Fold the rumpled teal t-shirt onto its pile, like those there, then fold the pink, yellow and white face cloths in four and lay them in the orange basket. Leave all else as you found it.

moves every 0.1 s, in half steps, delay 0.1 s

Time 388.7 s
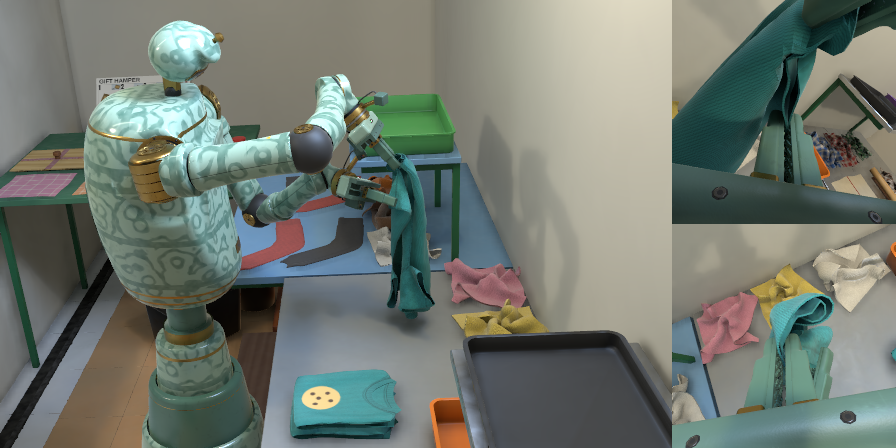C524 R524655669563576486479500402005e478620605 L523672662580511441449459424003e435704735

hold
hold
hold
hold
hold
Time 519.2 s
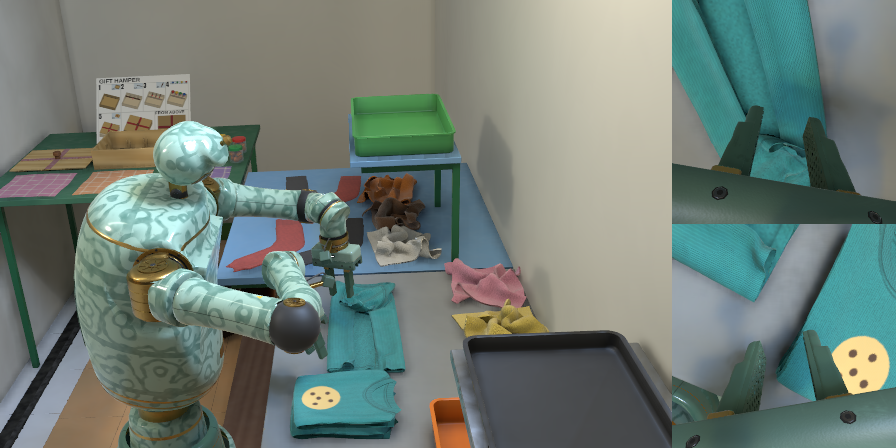C524 R474741613526597501563484424034e470679541 L491735666507600500414506551036e469703732

R508500514511526501500 L547502448504534505500e526492439
R506498515511524501500 L543504451503534504500e524492440
R507500513512524502503 L542506452503534504500e519498440
R507500513512526502500 L541506454503532504500
R507500513510526503500 L538506452503532504500
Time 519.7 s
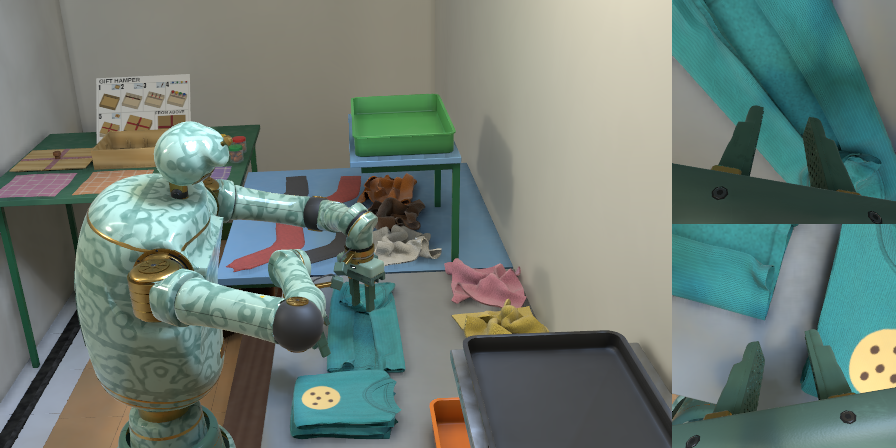C524 R477742617525597505545493411037e471679542 L502736654502600502432500573036e474701719

R506500515510524503500 L533508452503534504500e508496439
R507502513511524501500 L531510455503534504500
R508502511511526501500 L528510456503534504500
R507502513511526501500 L524512456503534504500e500500438
R508502514511524501500 L520512459503534504500e500492441
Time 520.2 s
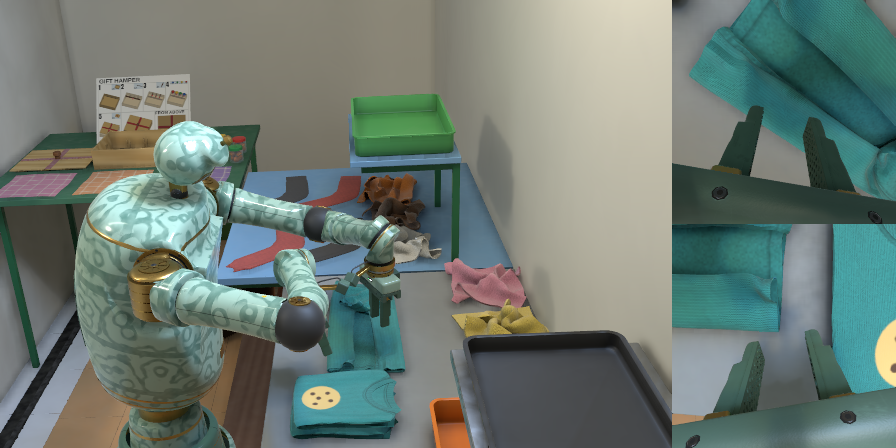C524 R479742620524597508523502403037e472680544 L511739642498600505457495590036e477701701

R508504514511522501500 L518512459503534504500
R507508513508518502500 L515516460504530502500
R507512513506512501500 L515518460503526499500
R508518511504508500500 L514522462503524499500
R508524511504506502500 L511528463502524501500
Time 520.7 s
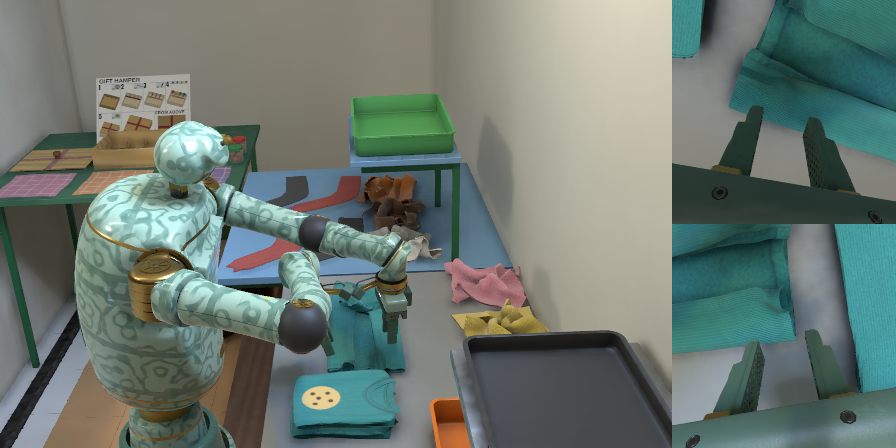C524 R481745624524596511505510401037e473683546 L516744630496600509486490599036e474700681

R508528511504506502500 L507532463502524501500
R508528511503506499500 L507532467501522498500
R503516506 L503520481501514498500
L501506494
hold
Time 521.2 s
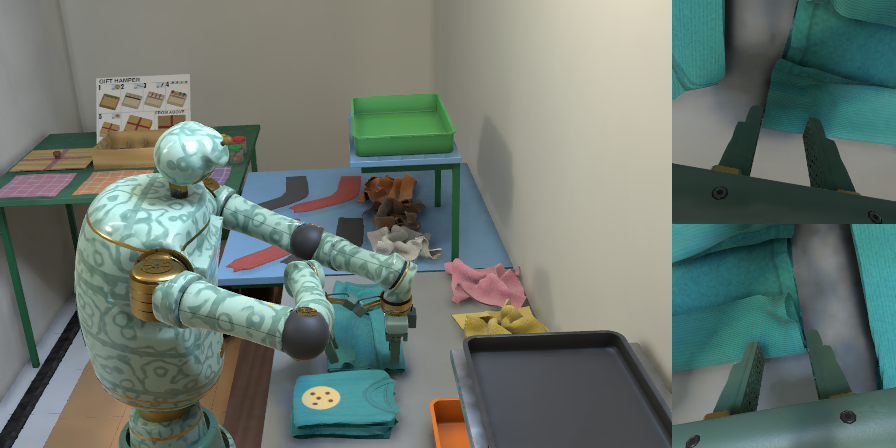C524 R483751626524596512502512401037e473687548 L517750624496599511501489599036e471700671

hold
R500520500501500503500 L500518500
R503538499502500505500 L500536500
R503540499501500507500 L498538499
R503532499499500506500 L498530499503500499500
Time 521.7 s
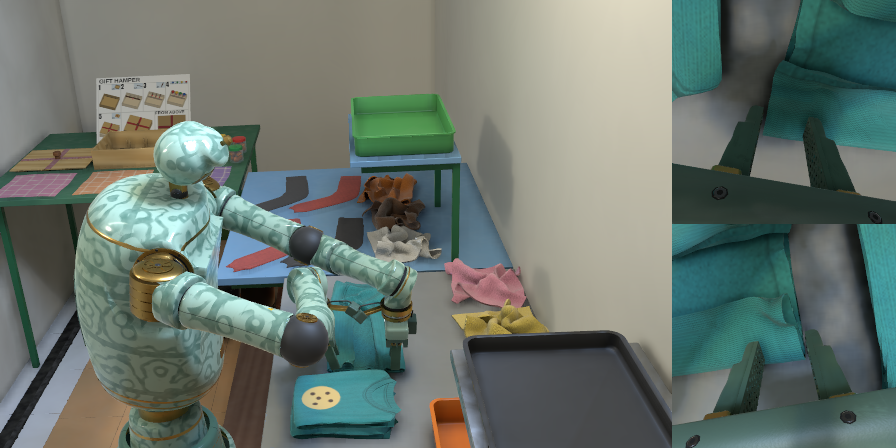C524 R483757626521597512501512401037e472692547 L517756624496599511500489599036e470702670

R499522502500500504500 L500520500
R497512501500500504500 L500512500
R498506499 L500506500
R498506499501500503500
hold
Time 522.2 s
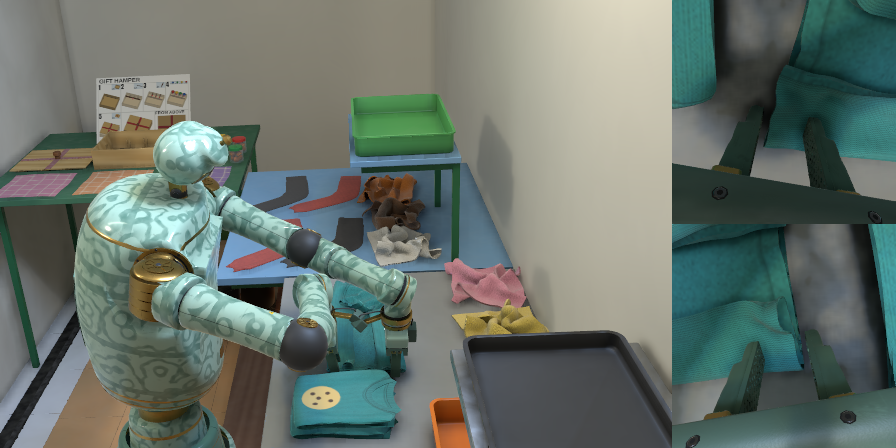C524 R483760626518598511501511401036e472693548 L517759624497599512500488599036e469702669

R497506501502500501494 L500504500502500501495
R499506502 L499504502
hold
hold
R500506504502500501492 L499504502500500500492
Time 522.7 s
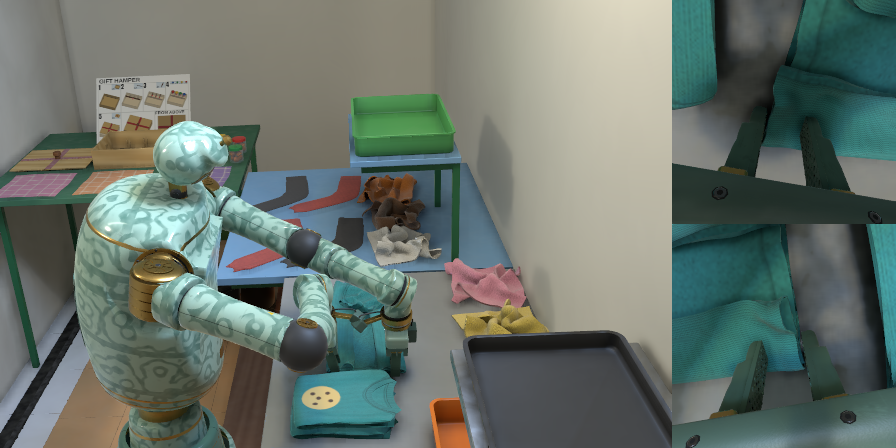C524 R483760626518598511501511401031e472693548 L517759623497599512501488599031e469702668

L498504504
R501504507502500501494 L499502506500500500494
R500504509 L500502509
R499504511501500498493 L500502509499500502494
R499504511 L500502509
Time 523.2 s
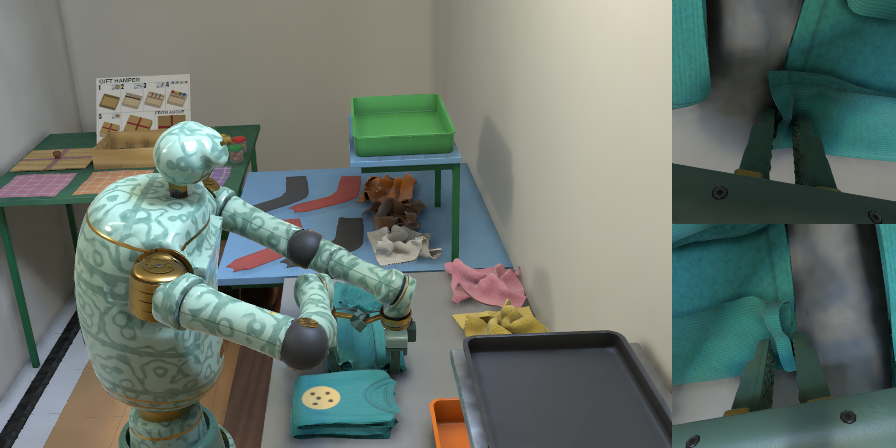C524 R483760627517598512501512401012e473693549 L517759625497599512501488599012e469703670

R500504509500500500496 L500504509500500500496
R499504506 L500504509
R500504504
L500504504
L500504504502498501495
